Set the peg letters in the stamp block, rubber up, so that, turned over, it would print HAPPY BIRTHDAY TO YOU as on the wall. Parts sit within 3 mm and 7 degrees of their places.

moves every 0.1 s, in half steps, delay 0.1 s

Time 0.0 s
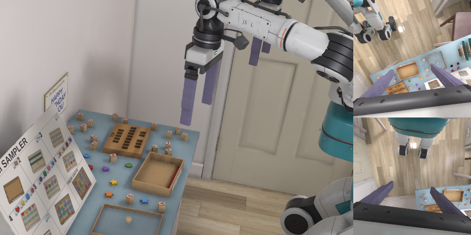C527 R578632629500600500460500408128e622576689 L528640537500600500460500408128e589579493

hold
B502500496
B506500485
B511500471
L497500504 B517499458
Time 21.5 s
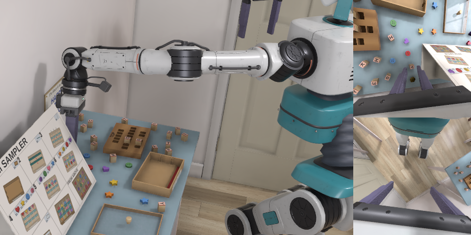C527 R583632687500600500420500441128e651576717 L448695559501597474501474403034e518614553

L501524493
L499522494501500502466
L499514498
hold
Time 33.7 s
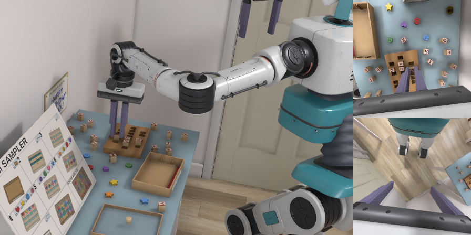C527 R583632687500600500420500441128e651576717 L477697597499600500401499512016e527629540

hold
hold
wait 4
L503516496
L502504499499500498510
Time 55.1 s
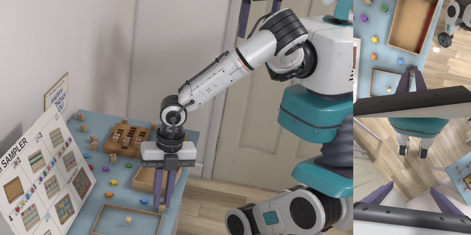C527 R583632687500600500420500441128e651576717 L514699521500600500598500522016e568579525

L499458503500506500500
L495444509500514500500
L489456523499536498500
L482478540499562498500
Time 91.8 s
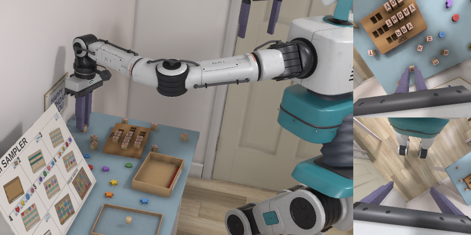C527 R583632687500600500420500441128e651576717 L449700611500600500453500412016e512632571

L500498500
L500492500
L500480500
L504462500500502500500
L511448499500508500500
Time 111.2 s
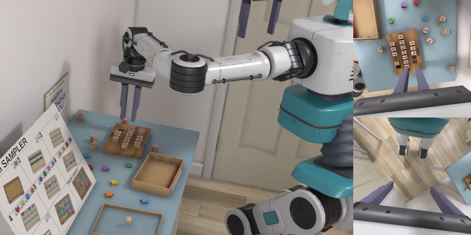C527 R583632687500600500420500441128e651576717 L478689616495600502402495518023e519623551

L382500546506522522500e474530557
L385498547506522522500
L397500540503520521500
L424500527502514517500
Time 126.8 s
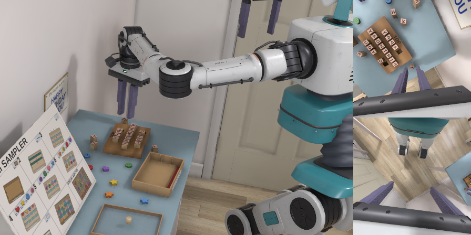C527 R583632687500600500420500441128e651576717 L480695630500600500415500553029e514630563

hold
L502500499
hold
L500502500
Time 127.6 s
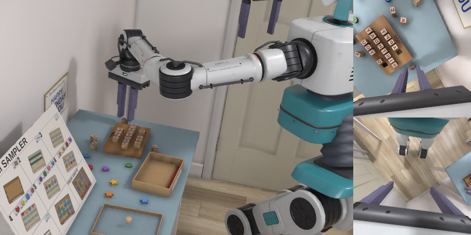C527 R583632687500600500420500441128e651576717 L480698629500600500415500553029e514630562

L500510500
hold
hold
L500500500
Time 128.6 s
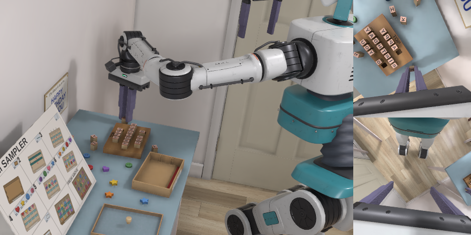C527 R583632687500600500420500441128e651576717 L481696629500600500415499553016e515630562

L527454469499478498500
L545472450500464500500
L556488437500456500500
L558498436499456498500
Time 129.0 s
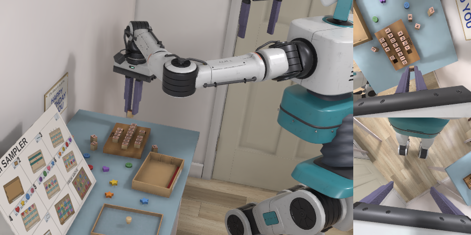C527 R583632687500600500420500441128e651576717 L489687619499600500404499530016e519621550

L544502452499466498500
L525504473501480497500
L510514489501492497500
L503522496499498498500
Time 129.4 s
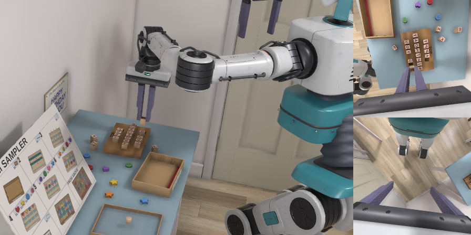C527 R583632687500600500420500441128e651576717 L496688612500600500401500513016e524614542

L500524500
L500518500
L500510500
hold
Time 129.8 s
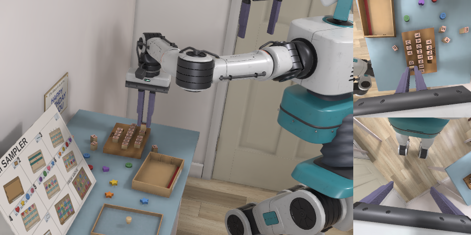C527 R583632687500600500420500441128e651576717 L496693612500600500401500512016e524615543

hold
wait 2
L497504499
L497508499
L500512500
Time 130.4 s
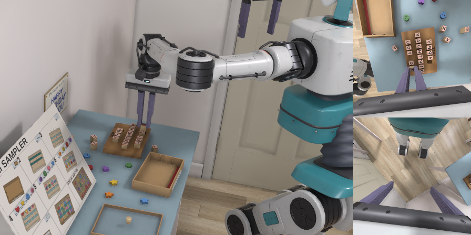C527 R583632687500600500420500441128e651576717 L496693612500600500401500512016e524615543

L500516500
L500520500
L502524499
L505538497
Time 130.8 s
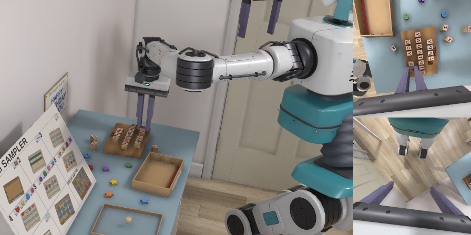C527 R583632687500600500420500441128e651576717 L496696612500600500401500512016e524615543

L507544497
L507542497
hold
hold
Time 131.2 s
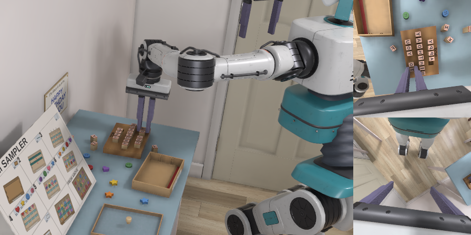C527 R584632687500600500420500441128e651576717 L496697612498600500401498512016e524615543

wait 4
L504520498
L502504499498500496510
L502502499499500498507
hold
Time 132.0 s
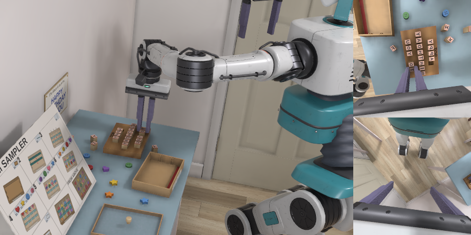C527 R583632687500600500420500441128e651576717 L496697612499600500401499512016e524615543

hold
L500500500
hold
L498496501
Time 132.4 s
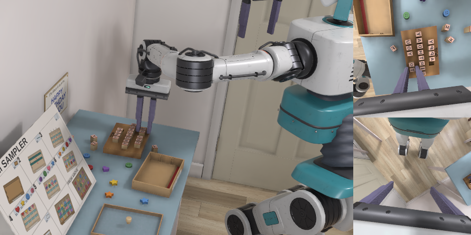C527 R583632687500600500420500441128e651576717 L496697612500600500401500512023e524615543

L498488501
L497480499
L490470494500492500500
L479464484499478498506
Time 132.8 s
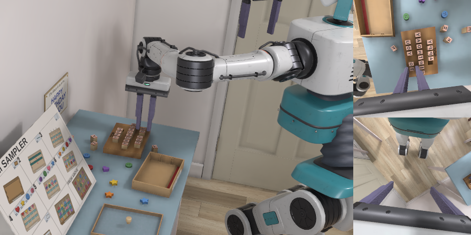C527 R583632687500600500420500441128e651576717 L495694611500600500401500511023e524614543

L456476464500454500500
L432492446500432500500
L418500435500418500500
L412502432500410500500
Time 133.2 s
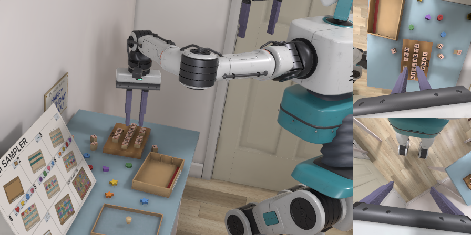C527 R583632687500600500420500441128e651576717 L481689600500600500407500462029e526612541

L413502431500412500500
L421502438498420501500
L441502455498440501500
L462504472499462503500
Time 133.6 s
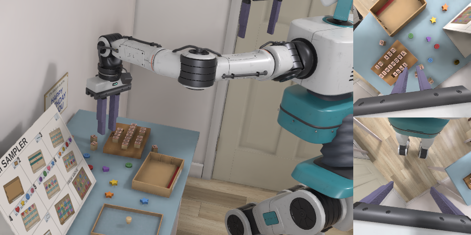C527 R583632687500600500420500441128e651576717 L466689588501600500441501419029e524614543

L480514485499482503500
L493524495
L500526500500500500500
L501520502500500500500
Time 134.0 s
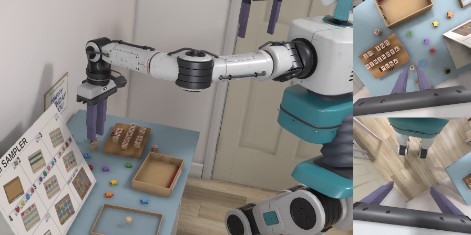C527 R583632687500600500420500441128e651576717 L462693585500600500452500412029e524615544

L500512500
hold
hold
hold
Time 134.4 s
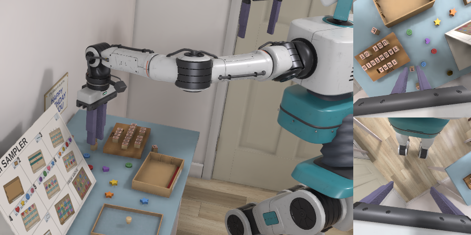C527 R583632687500600500420500441128e651576717 L462695585500600500452500412029e523616544

L501508502
L501516502
L500520500
L500518500500500500471
L500512500
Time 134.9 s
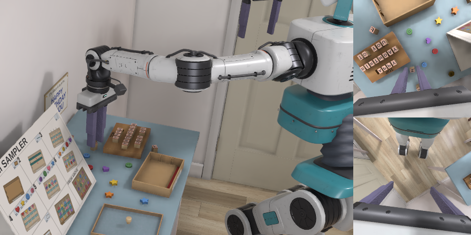C527 R583632687500600500420500441128e651576717 L462699585500600500452500412029e523616544

hold
L500500500
hold
hold
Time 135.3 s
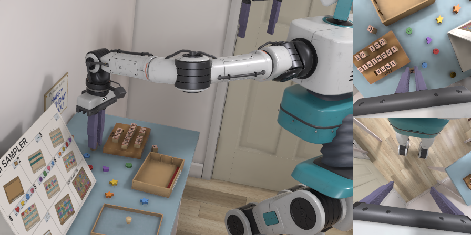C527 R583632687500600500420500441128e651576717 L462700585500600500452500412016e523617544

L500498500
L500488500
L500476500
L503458501500494500500
L505444506500484500500
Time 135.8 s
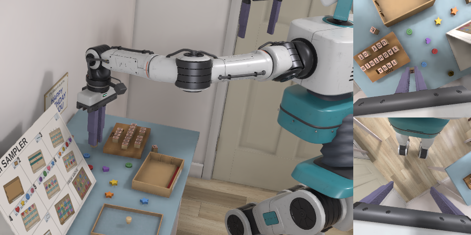C527 R583632687500600500420500441128e651576717 L462694585500600500453500411016e524615543

L511454519500462500500
L517478530500438500500
L524494540500418500500
L529498546502406499500
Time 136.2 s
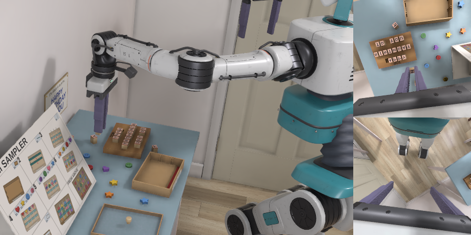C527 R583632687500600500420500441128e651576717 L466688592499600500496500400016e524615543

L530500548501400497500
L528502549501398497500
L528502549500398500500
L530500548500398500500
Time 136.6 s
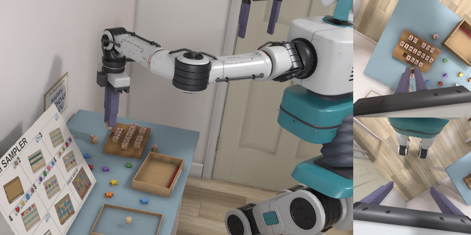C527 R583632687500600500420500441128e651576717 L472688602500600500567500426016e522618546

L529498546500404500500
L524500540502414499500
L516500528502436499500
L510502517500462500500
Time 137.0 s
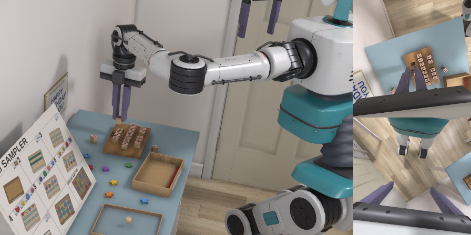C527 R583632687500600500420500441128e651576717 L478688611500600500598500480016e520621549

L506512508500482500500
L501520502
L500522500
L500522500
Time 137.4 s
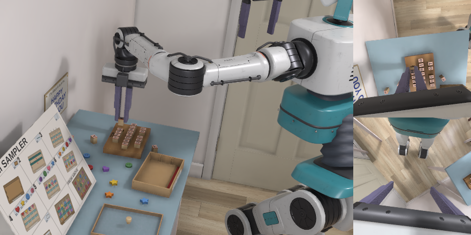C527 R583632687500600500420500441128e651576717 L478692612500600500599500487016e520621549

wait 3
L500500500
hold
hold
L502504499
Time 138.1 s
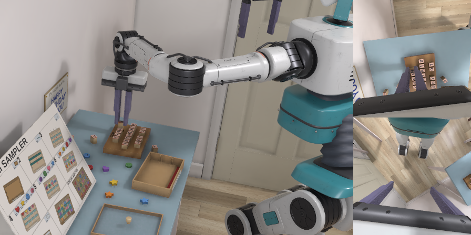C527 R583632687500600500420500441128e651576717 L478693612500600500599500487016e520622549

L502508499500498500500
L501512497
L499516498
L502522499
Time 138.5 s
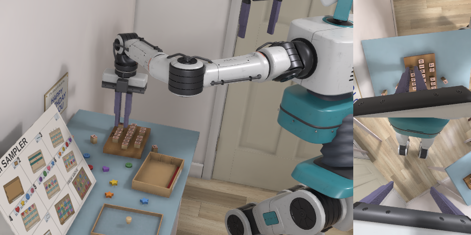C527 R583632687500600500420500441128e651576717 L479695612500600500599500488016e520622549

L502526499
L505534497
L507540497
L507538497
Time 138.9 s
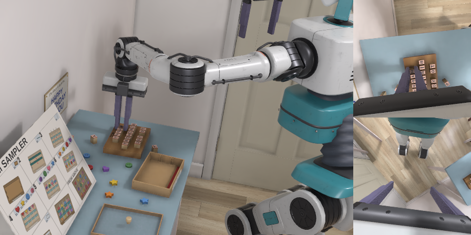C527 R583632687500600500420500441128e651576717 L479697612499600501599501488016e520621549

hold
hold
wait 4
L504520498
L502504499498502496510
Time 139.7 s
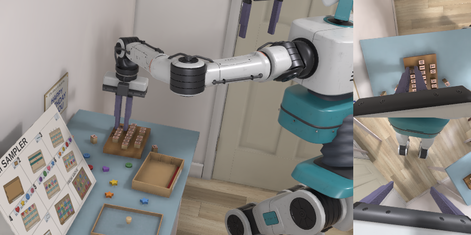C527 R583632687500600500420500441128e651576717 L479697612499600501599501488016e520622549

L502502499499500498507
L502500499
L500500500
L498498501
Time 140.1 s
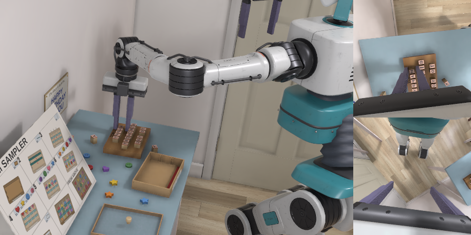C527 R583632687500600500420500441128e651576717 L479697612500600500599500488023e520622549

L500490500
L500482500
L501480502500502500500
L505482502
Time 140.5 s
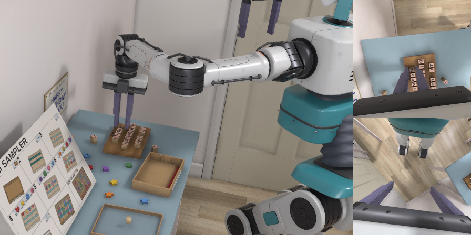C527 R583632687500600500420500441128e651576717 L479694612500600500599500488023e520621549

L524482504500506500500
L546478507500514500540
L574466511500522500540
L598454515499528498540
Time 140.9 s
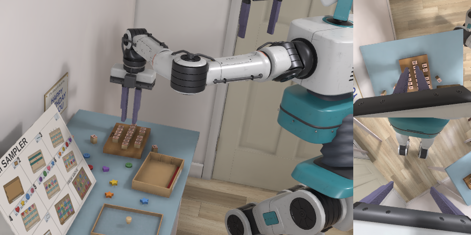C527 R583632687500600500420500441128e651576717 L489688613499600500597501478023e522617545

L611448518499532498540
L612448517499534498540
L601452516499530498540
L584460513501524497540
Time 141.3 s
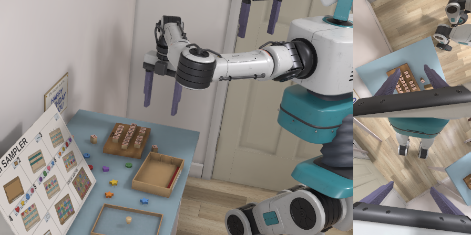C527 R583632687500600500420500441128e651576717 L512677617499600500589501455103e524613543

L555476509501516497526
L529488504499508498500
L511496504499504498500
hold
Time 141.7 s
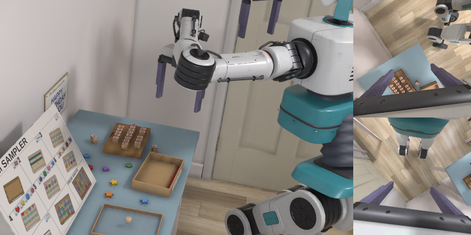C527 R583632687500600500420500441128e651576717 L520673618499600500585500448128e524614544

L500500500
hold
hold
hold
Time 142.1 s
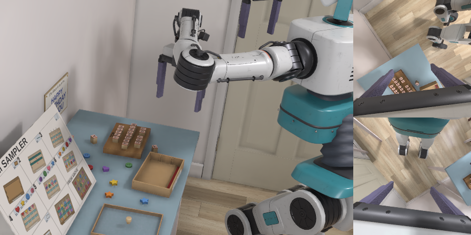C527 R583632687500600500420500441128e651576717 L521673618500600500585500448128e524614544

hold
hold
hold
hold
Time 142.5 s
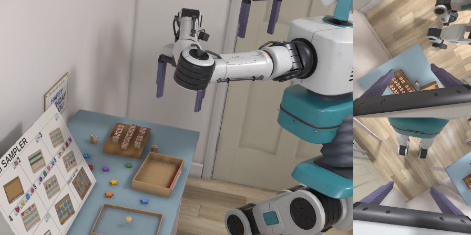C527 R583632687500600500420500441128e651576717 L521673618500600500585500448128e524614544

done
